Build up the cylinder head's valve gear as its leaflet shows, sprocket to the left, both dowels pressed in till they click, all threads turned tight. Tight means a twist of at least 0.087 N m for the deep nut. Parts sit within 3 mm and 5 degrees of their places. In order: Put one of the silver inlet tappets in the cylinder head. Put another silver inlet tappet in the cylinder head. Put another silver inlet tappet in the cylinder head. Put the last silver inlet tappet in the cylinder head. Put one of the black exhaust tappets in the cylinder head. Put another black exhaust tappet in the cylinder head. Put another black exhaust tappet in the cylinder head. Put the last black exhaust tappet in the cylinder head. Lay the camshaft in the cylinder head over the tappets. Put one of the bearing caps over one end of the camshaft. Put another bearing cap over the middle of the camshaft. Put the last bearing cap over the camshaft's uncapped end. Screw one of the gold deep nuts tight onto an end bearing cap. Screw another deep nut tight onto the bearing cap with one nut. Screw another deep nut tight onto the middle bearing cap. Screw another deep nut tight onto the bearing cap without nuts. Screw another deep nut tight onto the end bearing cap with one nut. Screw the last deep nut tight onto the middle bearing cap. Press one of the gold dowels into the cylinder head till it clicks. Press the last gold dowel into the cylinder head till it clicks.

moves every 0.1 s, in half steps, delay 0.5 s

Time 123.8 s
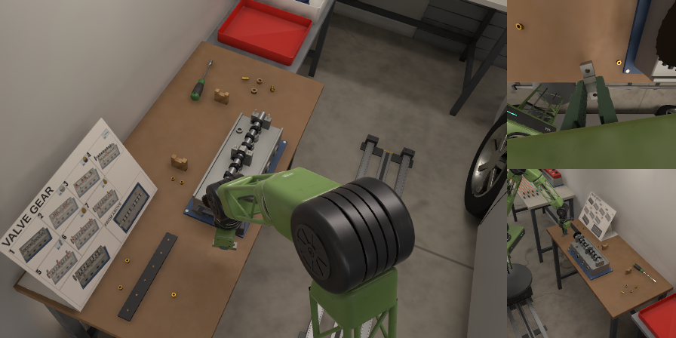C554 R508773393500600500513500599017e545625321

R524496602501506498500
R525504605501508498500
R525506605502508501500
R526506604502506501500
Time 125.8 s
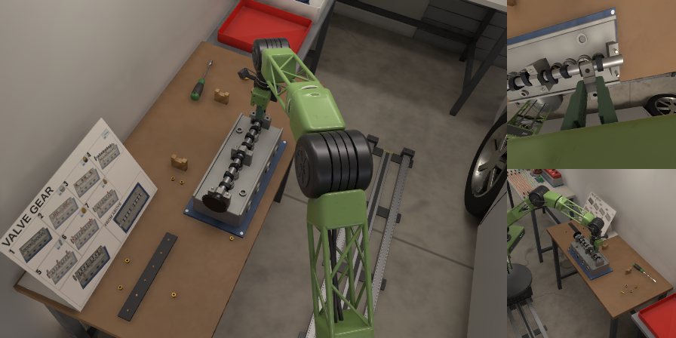C554 R532759495500600500536500593017e554672386

R500502500
hold
hold
hold
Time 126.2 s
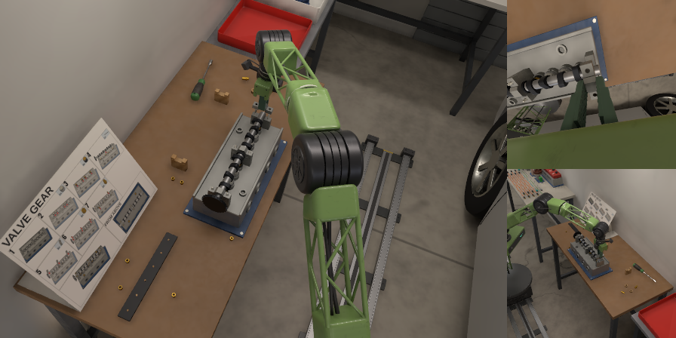C554 R534761503500600500538500593017e554678391

R500508500
R500516503
R500520503
R502518501
R501518498
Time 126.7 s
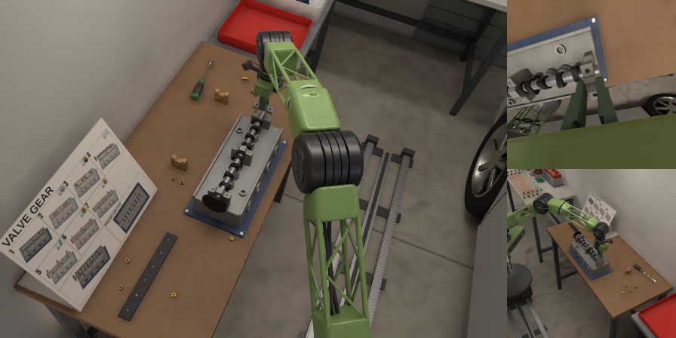C554 R534761503500600500538500593017e554678391

R500520500
R500518500
R500516500
hold
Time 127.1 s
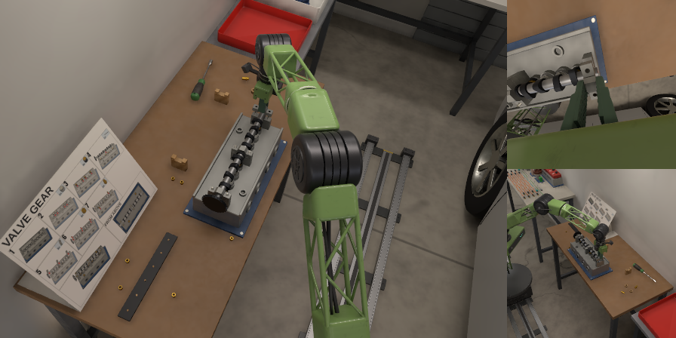C554 R534765504500600500538500593017e554679392

R500504500
R500500500
hold
R500500500500500500510
